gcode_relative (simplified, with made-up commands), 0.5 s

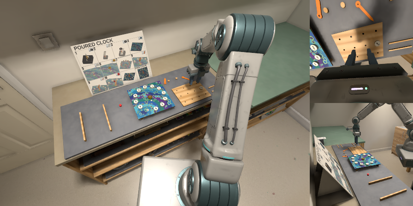R 608 -34 103, -1 0 -100, 36 -93 -1, 34. Base. Camera -3 155 696, 59 4 -80, 7 -100 0

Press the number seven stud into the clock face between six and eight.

G91 G1 X21.2 Y-54.1 Z-34.8 A0.2 B-0.3 C6.8 S34.3
